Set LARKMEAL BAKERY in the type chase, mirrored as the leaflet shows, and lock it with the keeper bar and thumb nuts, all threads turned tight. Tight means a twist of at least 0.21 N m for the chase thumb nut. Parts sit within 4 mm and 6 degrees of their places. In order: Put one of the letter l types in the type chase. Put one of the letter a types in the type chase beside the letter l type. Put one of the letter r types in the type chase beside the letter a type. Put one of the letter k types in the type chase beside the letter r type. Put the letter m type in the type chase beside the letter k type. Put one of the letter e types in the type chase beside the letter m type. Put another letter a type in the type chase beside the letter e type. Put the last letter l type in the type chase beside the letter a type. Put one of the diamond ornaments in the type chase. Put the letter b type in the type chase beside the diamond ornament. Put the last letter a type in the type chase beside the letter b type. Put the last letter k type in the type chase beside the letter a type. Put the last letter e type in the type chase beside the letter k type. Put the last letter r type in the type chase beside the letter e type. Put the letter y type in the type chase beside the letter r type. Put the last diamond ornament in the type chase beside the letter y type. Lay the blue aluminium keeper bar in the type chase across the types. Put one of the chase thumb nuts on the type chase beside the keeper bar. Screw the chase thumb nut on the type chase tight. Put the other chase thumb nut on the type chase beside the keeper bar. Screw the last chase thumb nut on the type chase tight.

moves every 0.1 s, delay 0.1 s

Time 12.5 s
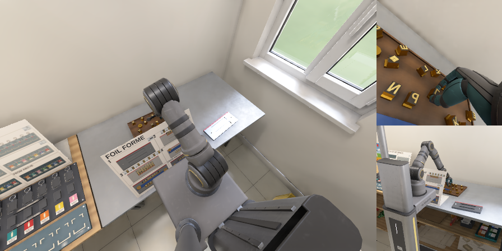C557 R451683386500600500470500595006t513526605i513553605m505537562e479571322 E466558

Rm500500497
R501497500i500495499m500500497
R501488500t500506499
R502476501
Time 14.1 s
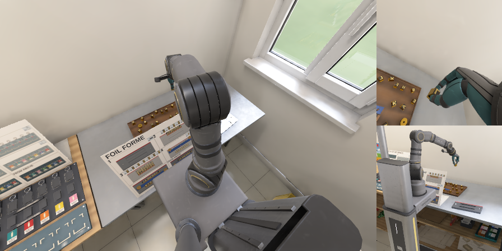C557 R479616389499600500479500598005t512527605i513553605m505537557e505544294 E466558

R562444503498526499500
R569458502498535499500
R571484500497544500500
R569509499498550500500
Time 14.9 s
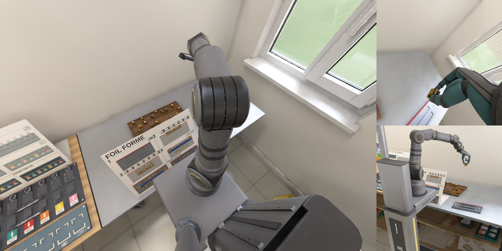C557 R521608389496600496565506576005t512527605i513553605m505537557e512543291 E466558

R549564495499555501500
R548567494499555501500
R547570494500555502500
R546572493500555502500
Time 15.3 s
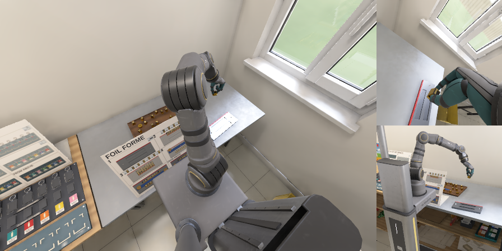C557 R537630387492600499597508522005t512527605i513553605m505537557e497550306 E466558

R544573493500554502500
R542574493501553502500
R540574493501551502500
R537571493502548502500
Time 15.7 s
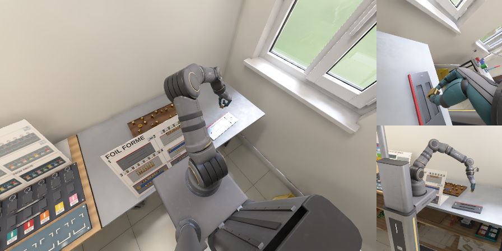C557 R552655385490599505591511459005t512527605i513553605m505537557e494567328 E466558

R528559494502537502500
R518544496502524501500
R509524498501512501500
R503510499
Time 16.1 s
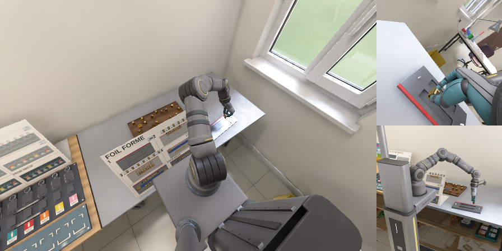C557 R561674383491599510566513426005t512527605i513553605m505537557e503585341 E466558

hold
hold
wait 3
R500499501
hold
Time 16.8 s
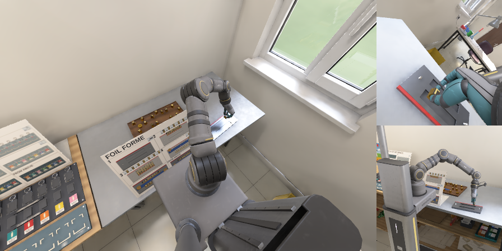C557 R561676383491599511565514425005t512527605i513553605m505537557e505587342 E466558

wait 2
R500505502499501500500
R500511504
R500515504498501500500
R501513503
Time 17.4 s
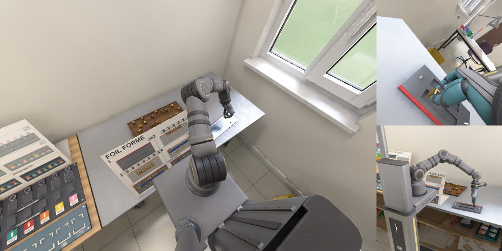C557 R561677384491599510564513424005t512527605i513553605m505537557e505588343 E466558

R501509501
R501505500
R501502499501500500500
R501501499500500500500
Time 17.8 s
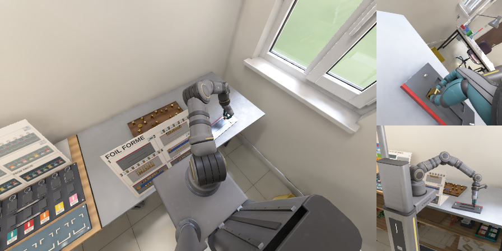C557 R562681384491599509564512424005t512527605i513553605m505537557e507592344 E466558

R500501500497500497500
R498502502493500494500
R498503504491500492500
R499503505492500493500
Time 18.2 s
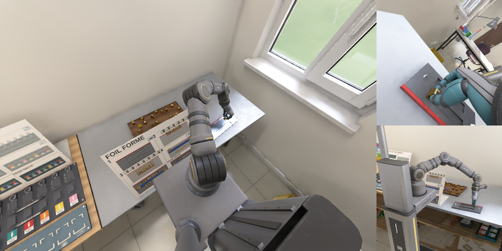C557 R562682384494600506564509424005t512527605i513553605m505537557e506593344 E466558

R500503504495500496500
R501502502
R500502500
hold
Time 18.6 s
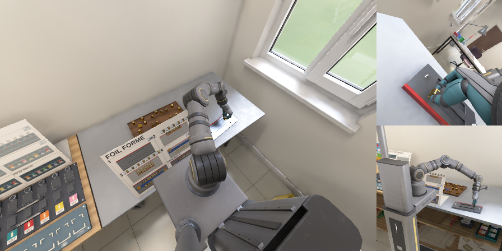C557 R562683385500600499564499423005t512527605i513553605m505537557e506599345 E466558

hold
hold
Rt501504499i500496499m500500499
R500499501t500501500i500499500m500500499
Rt500499500i500501500m500500501
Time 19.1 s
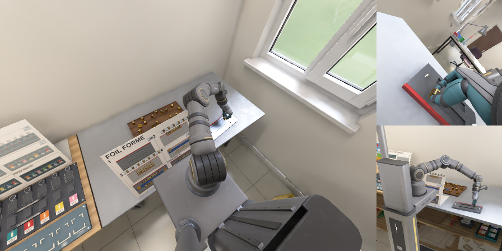C557 R562683385500600499564499423005t512527605i513553605m505537557e506599345 E466558

R500497501t500499500i500501500m500500501
R500490500t500498500i500502500
R497481499t500497500i500502500
R480473496500504500500t500496500i500503500
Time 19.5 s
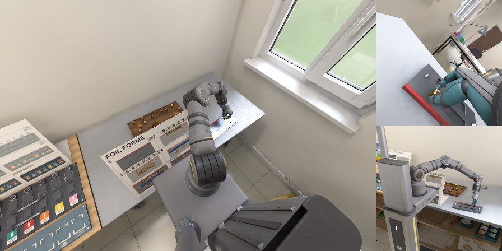C557 R562682385500600499564499423008t512526605i513555606m505537558e506599345 E466558

R459470493500508500500i500502500m500500501
R437474490500512500500t501498500i500501500m500499503
R426480489500513500500
R420487488499515500500m500499503
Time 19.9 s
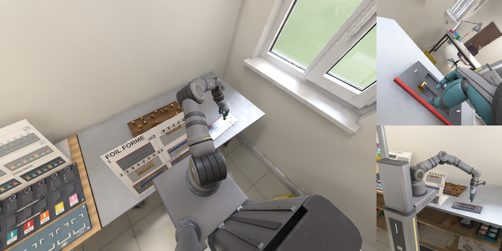C557 R551673383500600500559500419012t512522605i513557606m505537559e499591342 E466558

R418491487499516500500m500500502
R417495487499518500500
R417498487500520500500m500501501
R417501488500523500500
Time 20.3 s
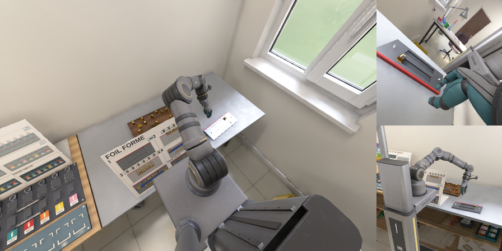C557 R524669379500600500544500410012t513522605i513557606m506536562e488586336 E466558

R418504488500527500500
R423506489500529501500
R429508489499529501500e480512491
R443511491499525501500e471526488
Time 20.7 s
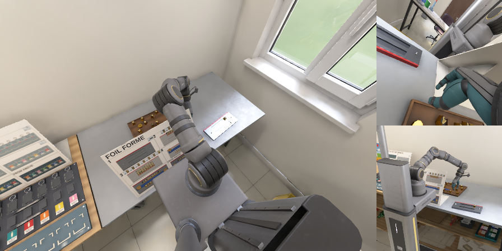C557 R497670375501600500516500401013t513522605i513557606m506537562e481586333 E466558

R459515494500518500500e467537487
R476514497500511500500e474536489
R488509499
R496503500500502501500
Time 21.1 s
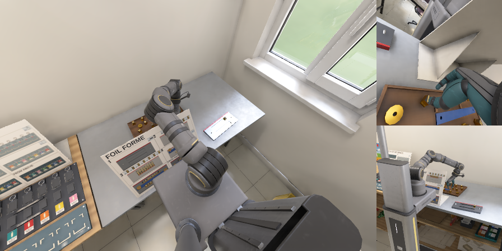C557 R481674373501600500492500400013t513522605i513557606m506537562e471595329 E466558

hold
hold
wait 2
R501501500
hold
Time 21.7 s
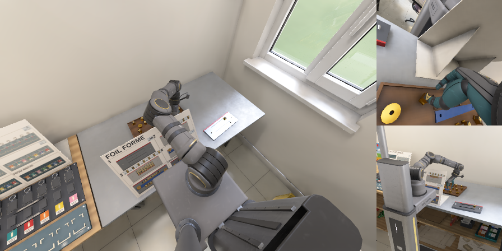C557 R480675372500600500491500400013t513522605i513557606m506537562e470598328 E466558

hold
R501500500
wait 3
R500503501
R500507502
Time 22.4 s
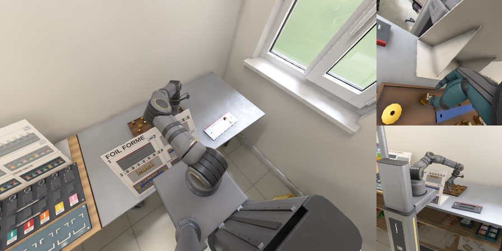C557 R480675372500600500491500400013t513522605i513557606m506537562e470598328 E466558

R501514502500501500500e500513502
R501518503e500518503
R501518502e500518503
R500514502e500512500
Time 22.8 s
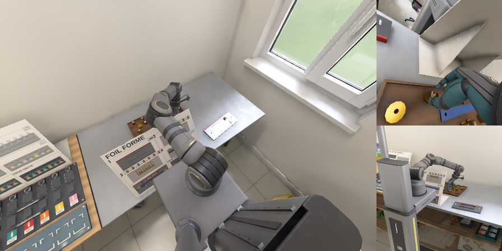C557 R480680373501600500490500401013t513522605i513557606m506537562e470601329 E466558

R500508501
hold
R500501500
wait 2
Rt500503500i500496500
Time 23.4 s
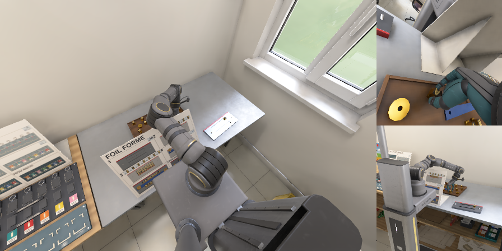C557 R480683373501600500490500401013t513522605i513557606m506537562e471605329 E466558

Rt500506500i500494500
hold
Rt500505500i501494500
Rt500502499i500497499
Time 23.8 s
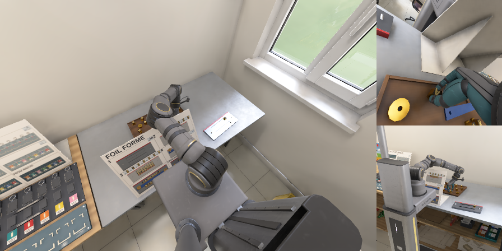C557 R480683373501600500490500401007t513526605i513553606m506537562e471605329 E466558

Rt501505498i501494498m500500499
Rm500500497
R500499500t501507498i501494498
R500497500t500507499i501494499m500500497
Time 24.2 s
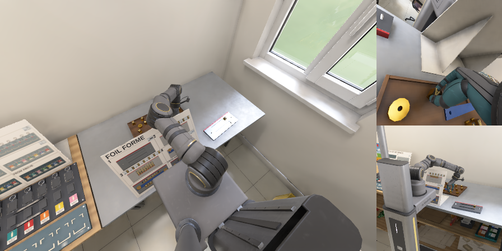C557 R480683373501600500490500401006t513526604i513552605m506537561e471605329 E466558

R500489500
R501479500m500500497
R501472500
R501471500
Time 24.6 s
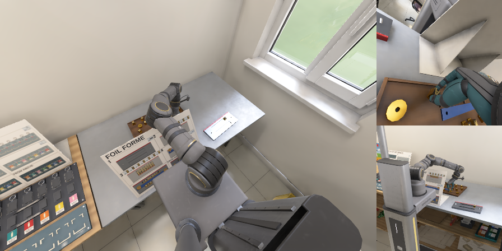C557 R480679373500600500490500401006t513526605i513552606m506537558e470603329 E466558

R501479500
R500488500
hold
hold
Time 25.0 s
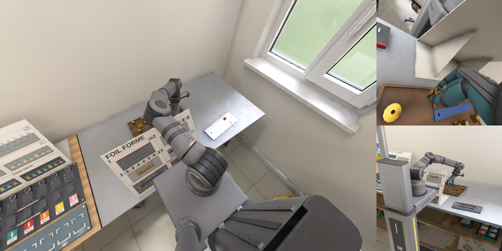C557 R480673373500600500490500401006t513526605i513552606m506537557e470598328 E466558

hold
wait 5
R504489502
R509476503500499501500
R517454505501498501500
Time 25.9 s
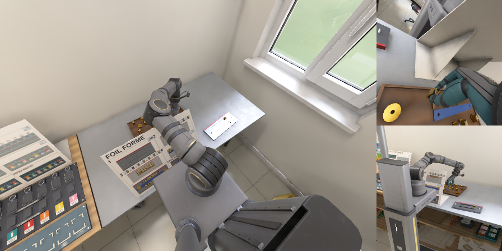C557 R481671373501600500490500401006t513526605i513552606m506537556e470598328 E466558

R523437507501497500500
R529425510501495500500
R534422512501493499500
R540426517501490500500e529467506
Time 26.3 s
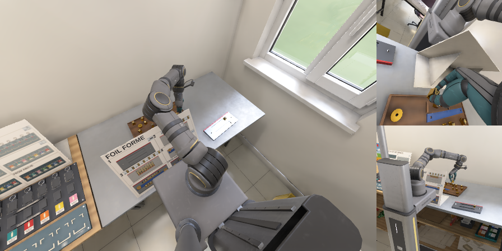C557 R488650376500600501494501400006t513526605i513552606m506537556e472588327 E466558

R545437522502486499500e539468511
R549471529503480500500e540483518
R551509534505475500500e530504520
R551543529505473501500
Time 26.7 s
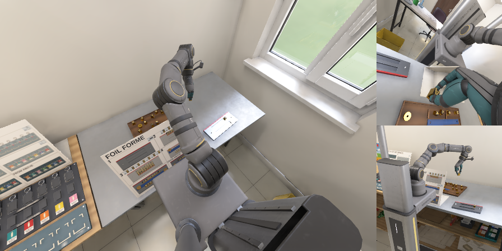C557 R503632384499600504511504401006t512526605i513552606m506537556e483578330 E466558

R553559521505474501500
R558562507504476501500t502506498
R564559498504478501500
R569553488504480500500
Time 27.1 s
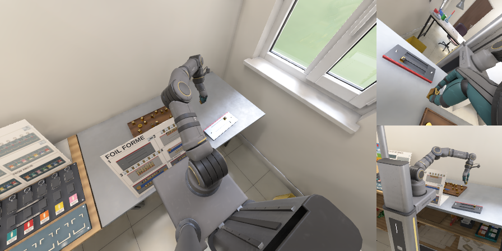C557 R521651391496600508540509409006t513526605i513552606m506537556e489584336 E466558

R572548483504482500500
R573544478503484500500
R570541476503486501500
R555536480502489501500
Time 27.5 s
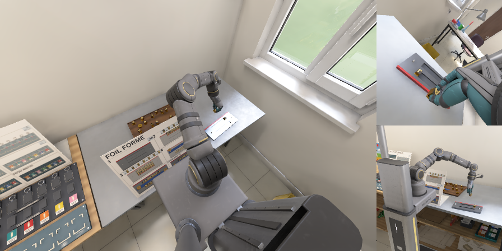C557 R545667385492599511557513419005t514526605i513552606m506537556e492586339 E466558

R537529485502493500500
R519519492501496499500
hold
hold
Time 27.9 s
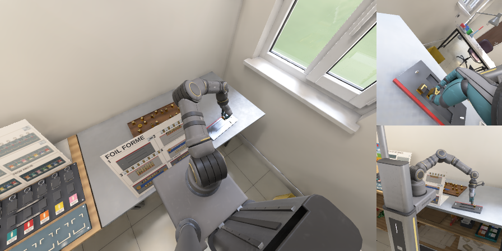C557 R558676381491599511564515425005t514526605i513552606m506537556e497589341 E466558

hold
Rt500506499i501493498
hold
hold
hold
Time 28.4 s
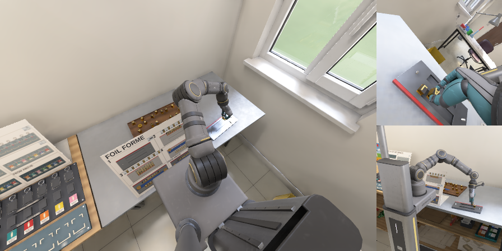C557 R558676381491599512564515425006t514526605i513552606m506537556e497589341 E466558

R499499501
hold
hold
R500500500
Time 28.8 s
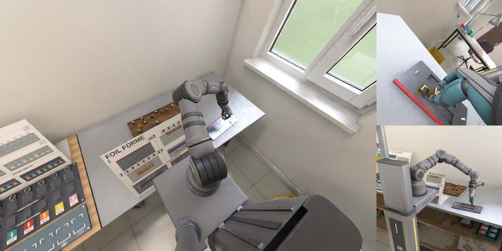C557 R558676381491599512564515425006t514526605i513552606m506537556e497589341 E466558

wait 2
R501505500498499500500
R502510500497498500500
R502513501497497500500
R502512501
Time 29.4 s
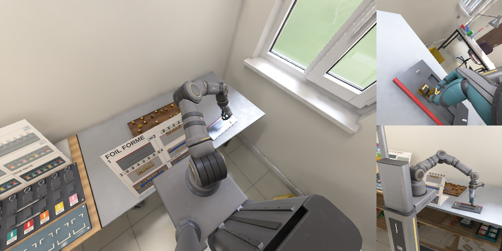C557 R558679381491599509565513425006t514526605i513552606m506537556e498590342 E466558

R502508501
R501505500
R501502499t499506498
R501501499
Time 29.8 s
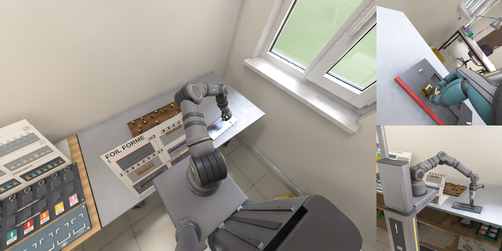C557 R559681381491599508566512426006t514526605i513552606m506537556e499593343 E466558

R500501500496500497500
R499502502493500494500
R499503504491500492500
R500504505492500493500
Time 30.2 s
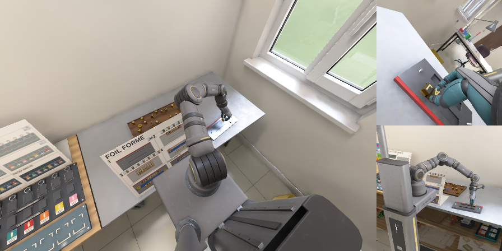C557 R559682381495600504567506426006t513526605i513551606m506537556e499595343 E466558

hold
R500503502
hold
hold
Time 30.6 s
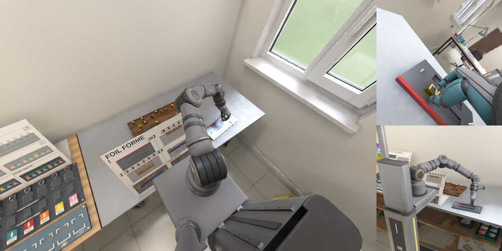C557 R559683382500600498567499426006t512526605i513551606m506537556e499600344 E466558

hold
Rt500503499i500497499
R500499500t500499500i500499500
Ri500501500
R500497500t500498500i500502500
R500489500t500498500i500502500
R497479502500498500500t500497500i500503500
R481467507500488500500t500497500i500505500m500500502
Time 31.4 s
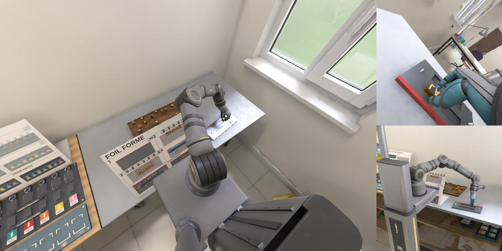C557 R559682382500600498567499426009t512524605i513553606m506537556e499599344 E466558

R462460514500476500500i500504500m500499503
R442459521500463500500t501499500m500499503e450467471
R432462524500456499500i500500499m500499503
R427466525500453500500m500500502
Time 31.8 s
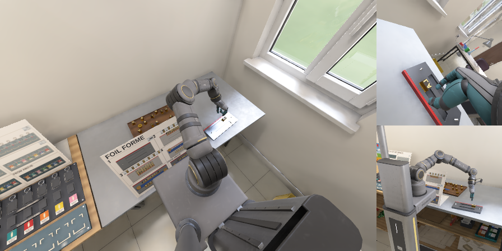C557 R549670386500600499582499442013t512521605i513558606m506536559e489590339 E466558

R426467525500453500500
R425468524500452500500m500501501
R424469522500452500500m500501501
R423471521500452500500
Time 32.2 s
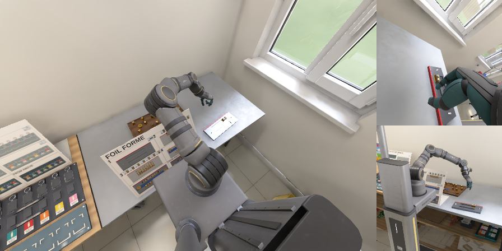C557 R524659394501600499600499494013t513521605i513557605m506536561e475580325 E466558

R423473519500453500500m499500501
R422475517500453500500
R421477513500453501500
R419480508500454501500
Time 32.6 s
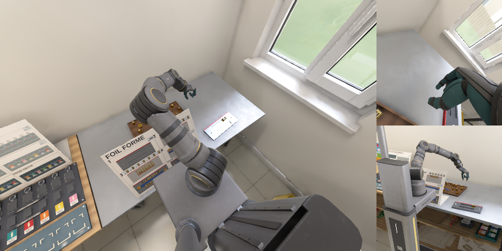C557 R498649401502600499588499548013t513521605i513557605m505536562e471572314 E466558

R418485502500454501500
R419494492500454501500
R421504481500453501500
R426515469500452501500
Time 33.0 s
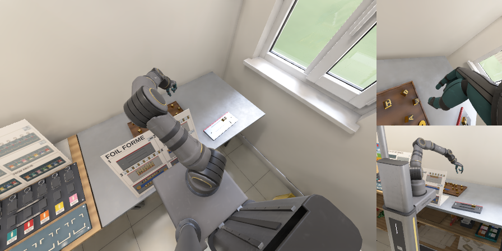C557 R470644402502600500550499587013t513521605i513557605m505536562e472565307 E466558

R431522461500450501500
R438529454499448501500
R444534450499447501500
R449538446499448501500
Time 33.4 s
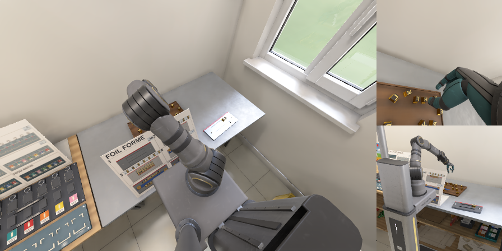C557 R446650390501600501494499600013t513521605i513557605m505536562e475561303 E466558

R453541444499448501500
R457542443499449501500
R462542445499452501500
R471536457499463501500
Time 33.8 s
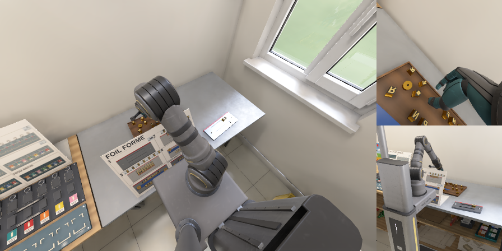C557 R429664371502600501438500578013t513521605i513557605m505536562e481560311 E466558

R481530471498476501500
R492519486498488501500
R498511495
hold
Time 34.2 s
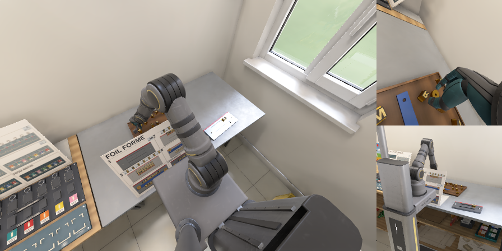C557 R421674359501600501414501552013t513521605i513557605m505536562e484565320 E466558

hold
hold
hold
hold
hold
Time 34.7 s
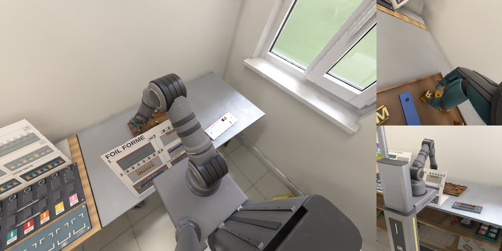C557 R421675359500600500414500551013t513521605i513557605m505536562e484566321 E466558

R502500500
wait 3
R500499501
hold
R500501501
R499505500
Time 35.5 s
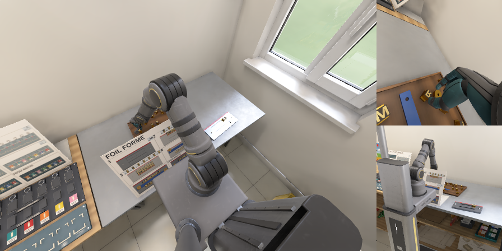C557 R421675359500600500414500551013t513521605i513557605m505536562e484566321 E466558

R498510500500499500500
R497517500
R497519501
R498517501500499501500
